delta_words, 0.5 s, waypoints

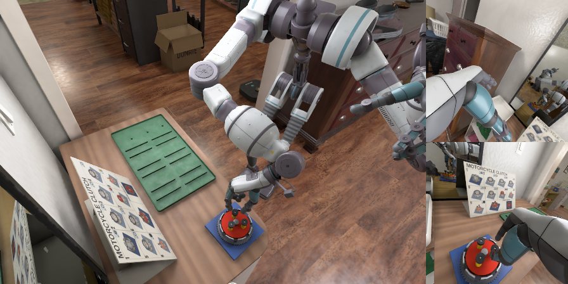R 126 782 409, -15 95 -26, -97 -9 21, 14, tips 21 34 153, 23 82 155, 8 54 93. L 380 342 382, -82 54 -19, -17 9 98, 119, tips 21 14 152, 30 -130 154, 6 -130 154. Base. Camera 899, 4 73 68, 100 -5 0

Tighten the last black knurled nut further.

R right 12 up 4 near 16 tipaway 6 ccw 34 tipleft 3 close 1t499500500i500500500m500500500 L right 0 B500500500
